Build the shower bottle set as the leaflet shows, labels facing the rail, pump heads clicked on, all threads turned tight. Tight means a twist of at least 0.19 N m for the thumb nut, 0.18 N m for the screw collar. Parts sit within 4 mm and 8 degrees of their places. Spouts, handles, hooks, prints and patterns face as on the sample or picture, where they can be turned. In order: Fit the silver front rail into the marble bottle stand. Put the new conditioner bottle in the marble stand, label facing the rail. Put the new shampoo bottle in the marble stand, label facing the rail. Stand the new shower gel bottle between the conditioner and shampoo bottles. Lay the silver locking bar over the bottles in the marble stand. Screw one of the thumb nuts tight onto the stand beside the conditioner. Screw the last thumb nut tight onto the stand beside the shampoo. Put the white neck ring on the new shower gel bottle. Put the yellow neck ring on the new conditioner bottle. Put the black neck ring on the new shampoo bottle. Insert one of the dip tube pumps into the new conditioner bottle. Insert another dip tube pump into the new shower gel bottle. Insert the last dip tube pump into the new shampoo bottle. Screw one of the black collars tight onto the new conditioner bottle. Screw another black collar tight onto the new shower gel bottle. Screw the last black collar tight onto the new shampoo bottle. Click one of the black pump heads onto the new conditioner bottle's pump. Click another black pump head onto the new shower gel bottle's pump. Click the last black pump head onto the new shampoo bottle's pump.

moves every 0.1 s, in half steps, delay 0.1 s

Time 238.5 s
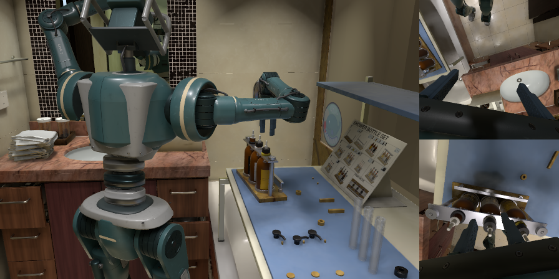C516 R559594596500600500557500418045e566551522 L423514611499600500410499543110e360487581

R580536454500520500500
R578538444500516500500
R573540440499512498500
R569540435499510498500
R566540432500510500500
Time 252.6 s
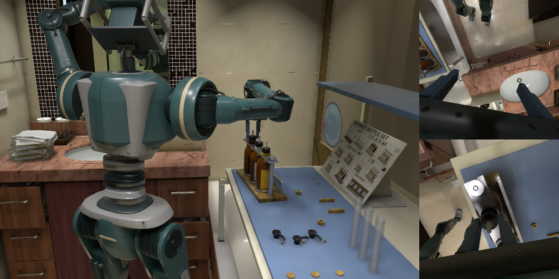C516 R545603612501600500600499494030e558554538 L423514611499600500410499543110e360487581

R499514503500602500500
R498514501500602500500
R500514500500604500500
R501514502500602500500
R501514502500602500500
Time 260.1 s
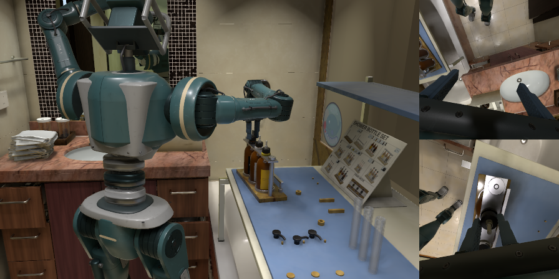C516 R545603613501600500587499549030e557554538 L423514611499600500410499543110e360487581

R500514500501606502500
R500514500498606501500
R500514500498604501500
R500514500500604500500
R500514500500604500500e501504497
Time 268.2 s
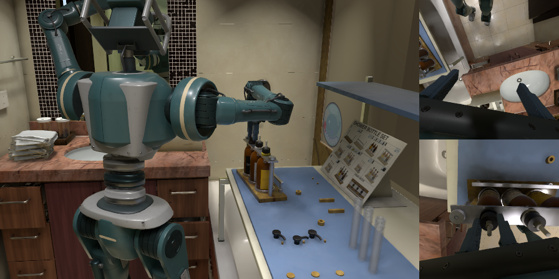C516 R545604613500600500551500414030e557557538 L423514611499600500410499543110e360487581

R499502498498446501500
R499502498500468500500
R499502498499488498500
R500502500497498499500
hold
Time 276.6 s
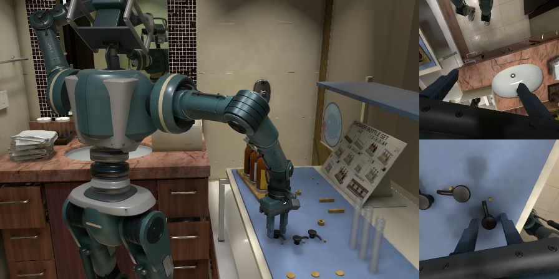C516 R551647493500600500417499444042e521539448 L407514630499600500410499543110e343487599

hold
hold
hold
hold
R500496500
R500480500500498500500
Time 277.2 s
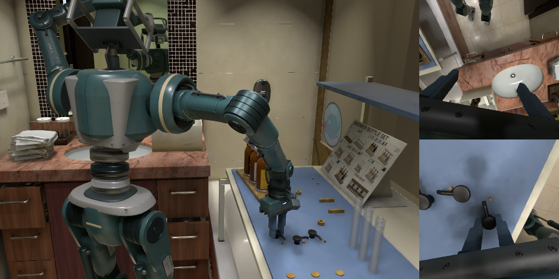C516 R551647493500600500417499444024e521539448 L407514630499600500410499543110e343487599

R499458503500494500500e475490485
R498434510500486500500e471484485
R501418522500478500500e474476488
R502414539501470502500e487480495
R502416556501466502500e504490505
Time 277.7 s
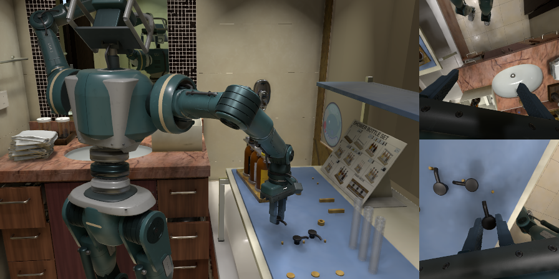C516 R552633495500600500423500436024e515535445 L407514629499600500410499543110e343486599

R502424567500464500500e518498511
R503434573500464500500e533506520
R503444578500462500500e544512528
R503452578500462500500e553516537
R500458572500464500500
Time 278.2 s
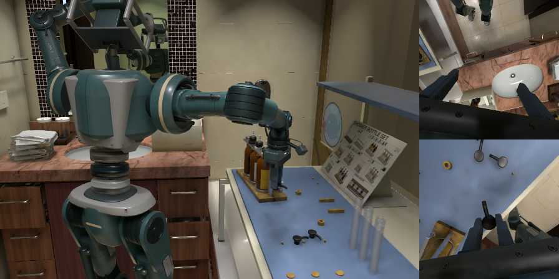C516 R553613513500600500449500414024e521535449 L407514630499600500410499543110e343487599

R501462568500464500500
R499464560500464500500
R499462555500464500500
R497460554501464502500
R496456557500464500500
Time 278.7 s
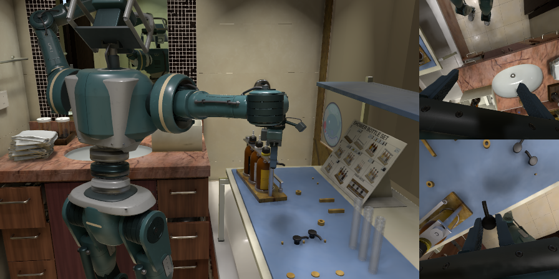C516 R553602532500600499482499402024e534539459 L407514630499600500410499543110e343486600

R497452570500466500500
R497452585500470500500
R498460596500478500500
R500472599500484500500
R500484595502486499500
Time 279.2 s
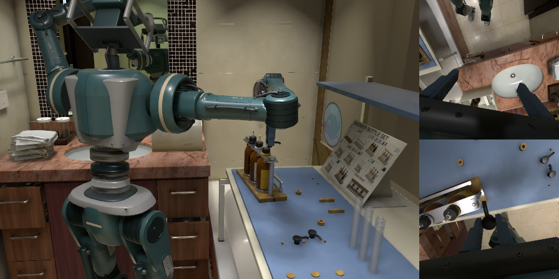C516 R553590552499600499512499401024e547544478 L407514630499600500410499543110e343486600

R501492583502490499500
R501500559502492499500
R501506539500494500500
R499506518
R500504504
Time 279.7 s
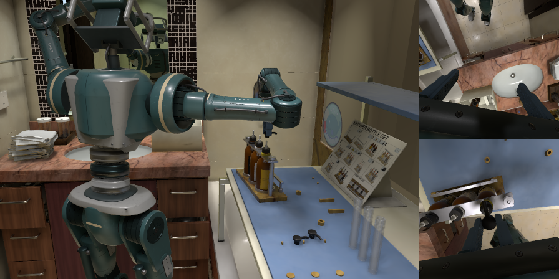C516 R554588572499600499521499402024e554549498 L407514630499600500410499543110e343486600

R500502500502500499500
hold
hold
R500506500502502499500
R502512499
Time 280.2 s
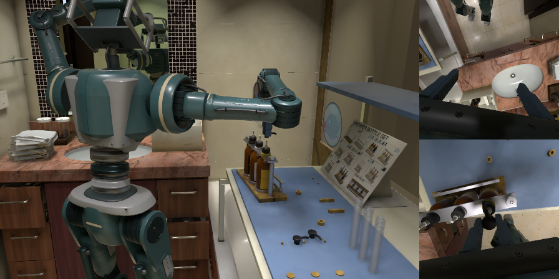C516 R553588573500600500522500402024e554549499 L407514630499600500410499543110e343486600

R501516497501500497500
R499518498
R500516500
R500514500
R500518500
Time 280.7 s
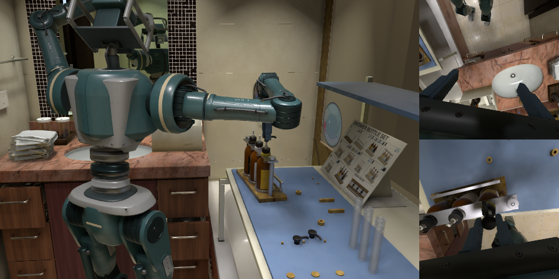C516 R553592573501600501521501402024e554550497 L407514630499600500410499543110e343486600

R500524500
R500526500
R500530500
R502534499
R502538499
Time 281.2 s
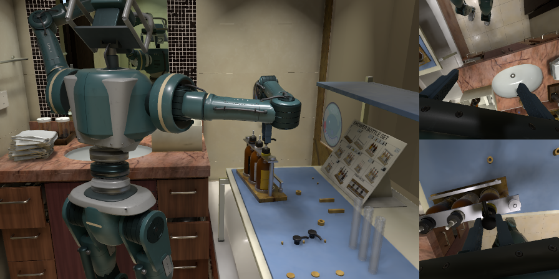C516 R553595573502600502521502402024e554550497 L406514629500600500410500543110e343486600

hold
R501534497
R501522497
R501510497
R500500500
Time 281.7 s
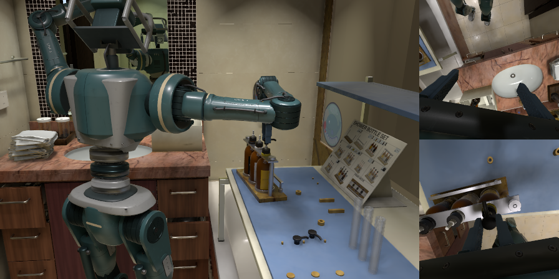C516 R553595573502600502521502402024e554550497 L406514629499600500410500543110e343486600

R500492500
R500492500
hold
R500500500
R500504500
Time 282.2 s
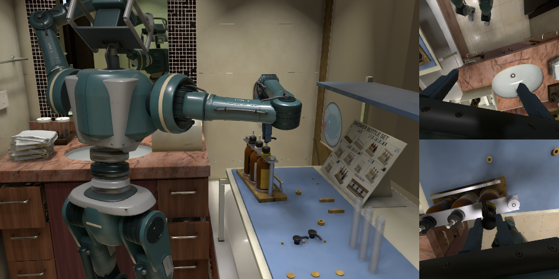C516 R553593573501600501521501402024e554550497 L407514629499600500410499543110e343486599

hold
hold
hold
R500500500500500500516
hold
hold
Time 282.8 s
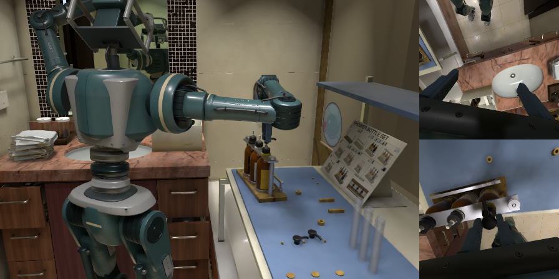C516 R553594573501600501521501402031e554550497 L407514630499600500410499543110e343486600

hold
R500490500
R501474497
R505464491500498500500
R509466481500496500500
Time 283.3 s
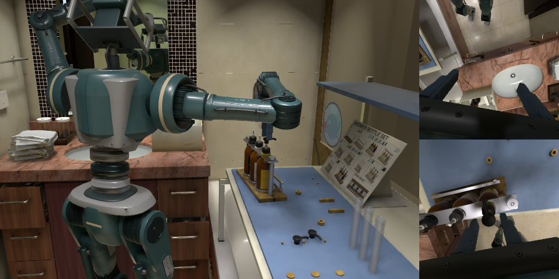C516 R554590572501600501521501402040e554550497 L407514630499600500410499543110e343486600

R514476465500494500500
R521490446500490500500
R528506432500486500500
R533522419498480501500
R535536413498476501500e467482414
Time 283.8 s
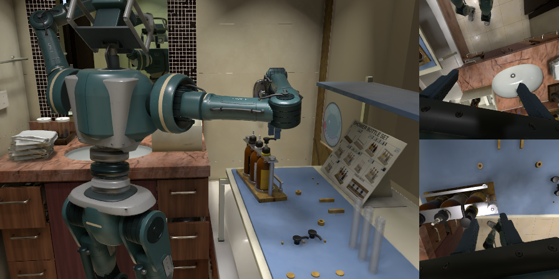C516 R559587558501600501531501405040e551546486 L407514630499600500410499543110e343486600

R532546412500470500500e461482421
R529552416500464500500e459486426
R527560419498458501500e461486439
R523564426498456501500e465482452
R522564428498454501500e469484461
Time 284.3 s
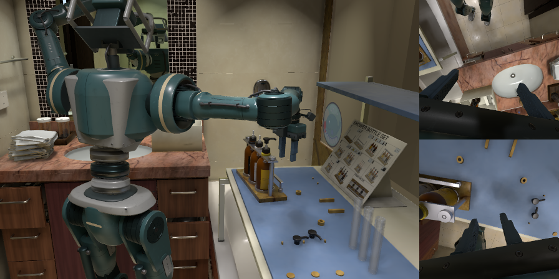C516 R567602535500600500560500420040e540542465 L407514629499600500410499543110e343486600

R521562431500452500500
R523564430500450500500
R522566428500452500500
R524566427500452500500
R525566425499452498500
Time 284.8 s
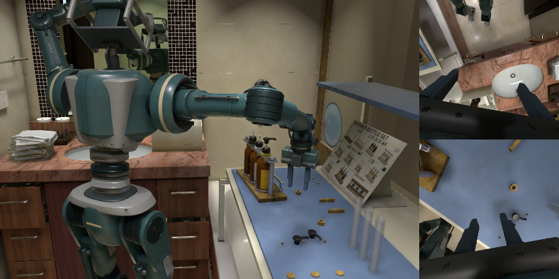C516 R572620515499600500589501455040e532538457 L407514630499600500410499543110e343486599

R525564425499456498500
R526562428500458500500
R524556438500462500500e503510501
R517544455499468498500e503512501
R511528475499476498500e503512501
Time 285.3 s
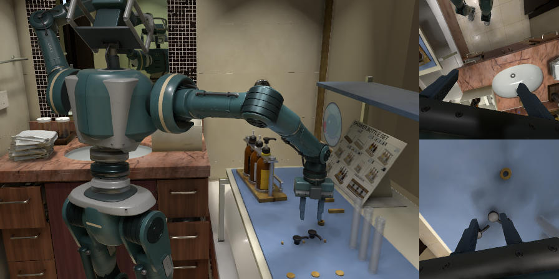C516 R578637495500600500600500493040e531538456 L407514630499600500410499543110e343487599

R504514489500486500500e503506503
hold
hold
hold
R500500500
R500506500
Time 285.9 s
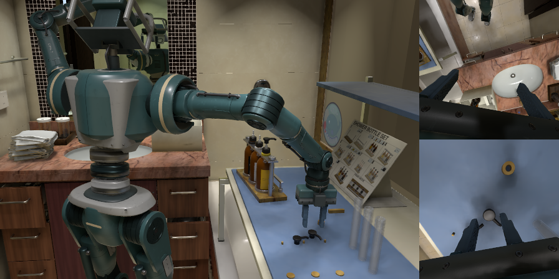C516 R579640493500600500600500502040e531539456 L407514630499600500410499543110e343487599

R500514500
R501522502
R502528499
R500526500
R500520500
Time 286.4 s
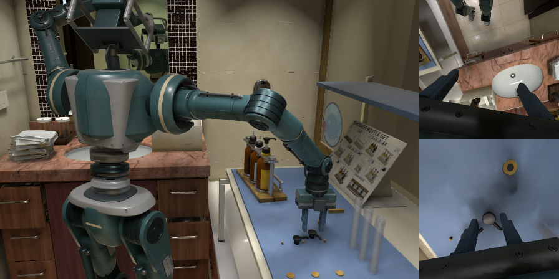C516 R579644493500600500600500502040e533540458 L407514630499600500410499543110e343487599

R500512500
hold
hold
hold
R500500500500500500476
hold
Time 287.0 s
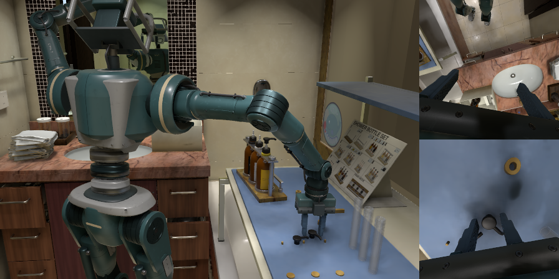C516 R579647493500600500600500502040e534541459 L407514630499600500410499543110e343487599

hold
hold
hold
hold
R501494502
R501482502500496500500
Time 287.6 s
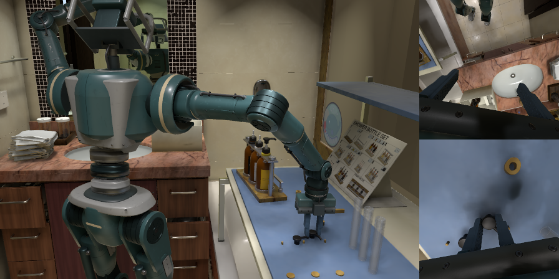C516 R579647493500600500600500502025e534541459 L407514630499600500410499543110e343487599

R495468513500486500500
R486458537500476500500
R481450559500472500500e496498495
R478442572498474501500e500500500
R477436579500476500500e504502505
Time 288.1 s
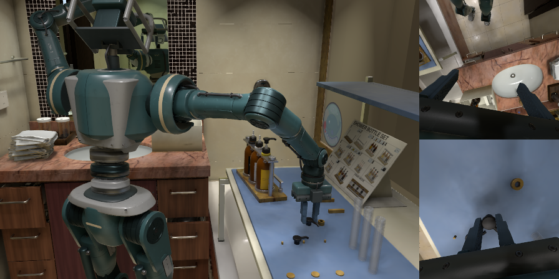C516 R577638501500600500599500517025e532539458 L407514629499600500410499543110e343487599

R475434580500478500500
R477432579501480502500
R478432576501478502500
R480430575500478500500
R480428575500478500500
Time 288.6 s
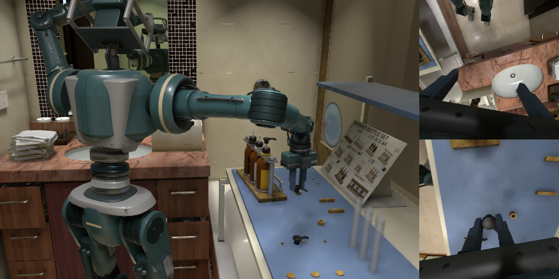C516 R571619523500600500592500538025e535540461 L407514630499600500410499543110e343487599

R479428574500476500500
R481428573500474500500
R479428574500472500500
R480430575499470503500
R477436579500468500500
